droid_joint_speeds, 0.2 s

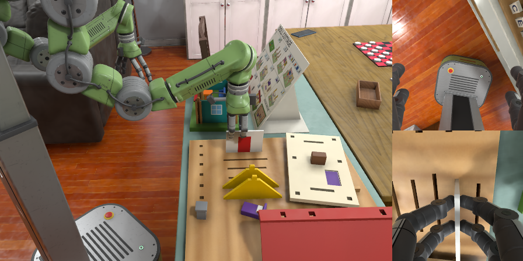R joints 33 -15 54 72 122 146 44, 410 -407 92, 0 0 -100, 71 71 0, 0, tips 18 -8 147, 18 8 146, -18 7 147, -18 -9 146. L joints -13 -38 77 73 120 148 -127, 400 124 127, 0 0 -100, 17 -98 0, 126, tips 18 74 147, 18 -74 147, -18 -74 147, -18 74 147. Torso joints 699. Base. Camera -244 -920 679, 56 60 -57, 71 -70 -4

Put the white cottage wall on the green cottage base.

[0.00, 0.00, 0.03, -0.02, -0.02, 0.03, -0.02, 1.00, 0.000, 0.000, 0.000, 0.000, 0.000, 0.000, 0.000, 0.000, 0.000, 0.000, 0.000, 0.000, 0.00, 0.00, 0.00, 0.00, 0.00, 0.00, 0.00, 0.00, 0.000, 0.000, 0.000, 0.000, 0.000, 0.000, 0.000, 0.000, 0.000, 0.000, 0.000, 0.000, 0.000, 0.000, 0.000, 0.00]
